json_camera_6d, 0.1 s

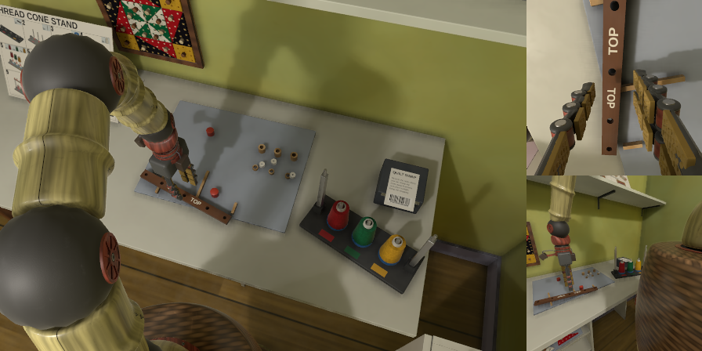R -218 29 1166, 6 51 86, 44 -78 44, 44. Base. Camera 1931, -4 -49 -87
{"arm": {"position": [-0.218, 0.029, 1.166], "rotation": [-0.896, -0.349, 0.274, 0.440, -0.784, 0.437], "gripper": 0.044}, "base": [0.000, 0.000, 0.000]}

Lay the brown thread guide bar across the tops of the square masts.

{"arm": {"position": [-0.226, 0.030, 1.168], "rotation": [-0.859, -0.424, 0.288, 0.510, -0.761, 0.400], "gripper": 0.044}, "base": [0.000, 0.000, 0.000]}
